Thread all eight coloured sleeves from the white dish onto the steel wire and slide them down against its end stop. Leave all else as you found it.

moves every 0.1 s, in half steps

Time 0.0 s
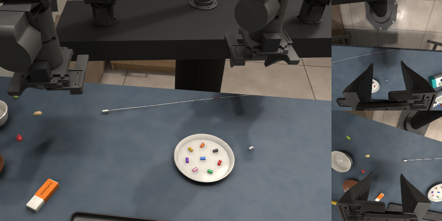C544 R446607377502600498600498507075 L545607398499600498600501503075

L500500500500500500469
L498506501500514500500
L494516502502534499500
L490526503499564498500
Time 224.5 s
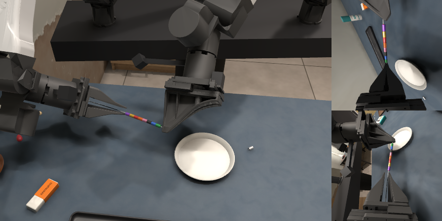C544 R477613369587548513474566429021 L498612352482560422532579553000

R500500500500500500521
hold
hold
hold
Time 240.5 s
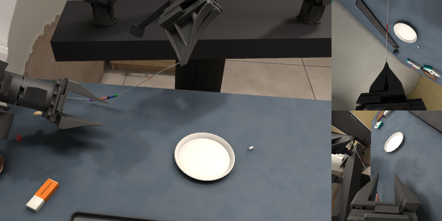C544 R467610363587548510472566430042 L507587373526540412559565547000

L516500497505498519500
L527522499510498522500
L531544501514496524500
L536558500518496526500
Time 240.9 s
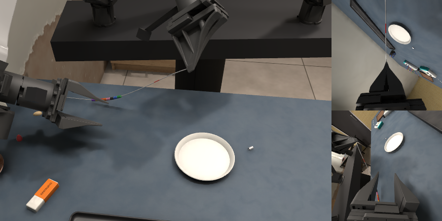C544 R467610363587548510472566430042 L512593373527545415558563552000

L535564502520496528500
L535566508521496529500
L530568512522496531500
L526574513522496531500
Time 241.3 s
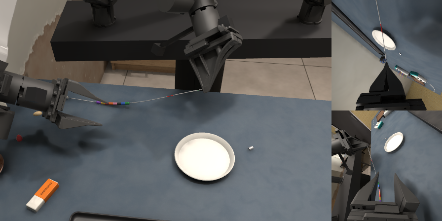C544 R467610363587548510472566430042 L521608375527557422554558561000

L523580512524496530500
L526578513526494526500
L532572511526492520500
L542556510527486514500
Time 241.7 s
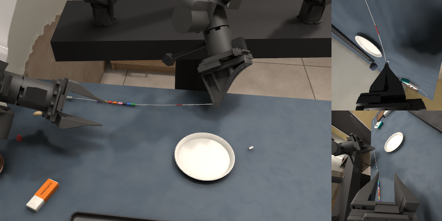C544 R467610363587548510472566430042 L527619377526567431549552570000

L554542510530484509500
L562526507531480503500
L567516507533480499500
L567508507532480498500
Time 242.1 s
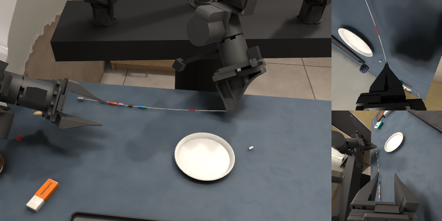C544 R467610363587548510472566430042 L536623376531575441542545579000

L558500505528482500500
L548498505524484501500
L542500507522486502500
L536502510520488502500
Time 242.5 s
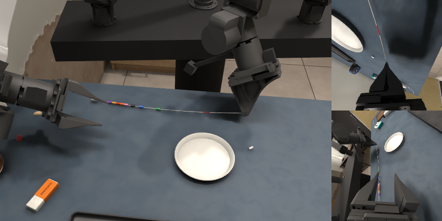C544 R467610363587548510472566430042 L543624375536579451537536586000

L532500508518488503500
L528498506518490503500
L525498503517490505500
L524498501517492505500
